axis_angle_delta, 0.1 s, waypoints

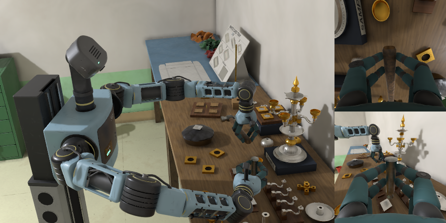R 615 -41 185, 26 96 -4, 97 -26 3, 14, tips 19 -14 131, 19 17 130, -19 16 130, -19 -15 130. L 605 342 81, 1 4 -100, -96 -27 -2, 19, tips 18 16 130, 19 -19 130, -19 -17 131, -19 17 131. Base. Camera 528 -1170 967, -15 88 -45, 99 13 -6

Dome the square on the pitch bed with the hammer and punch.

right position: 0.0 0.0 0.0; rotation: 0.99 -0.11 0.01 1.0; gripper: 0.1; thumb: 0.0 2.8 -1.5; index: -0.1 -4.2 -3.0; middle: -0.1 -4.3 -3.4; ring: 0.1 4.2 -3.4
left position: -0.2 0.3 -2.1; rotation: 0.96 0.29 0.00 1.6; gripper: 0.4; thumb: 0.1 -3.0 -1.6; index: 0.0 4.6 -3.7; middle: 0.0 4.6 -3.6; ring: 0.0 -4.9 -4.3
base: 0.0 0.0 -0.1
